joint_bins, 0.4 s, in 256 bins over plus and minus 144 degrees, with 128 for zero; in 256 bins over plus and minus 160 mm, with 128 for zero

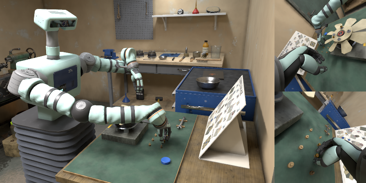R joints 76 16 -41 36 104 -77 -33, 638 -19 28, 1 0 -100, 26 97 1, 19, tips 12 23 104, 20 55 105, 6 55 105. L joints 52 62 -22 131 103 -104 64, 432 172 194, 0 0 -100, -82 57 0, 16, tips 12 -25 104, 20 -53 105, 6 -54 105. Torso joints 245. Base. Camera 885 -912 583, -37 87 -32, 93 37 -4

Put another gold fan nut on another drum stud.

128 127 128 127 128 128 127 61 128 128 128 128 128 128 128 128 128 128 128 128 128 128 128 128 51 128 128 128 128 128 128 128 128 128 128 128 128 128
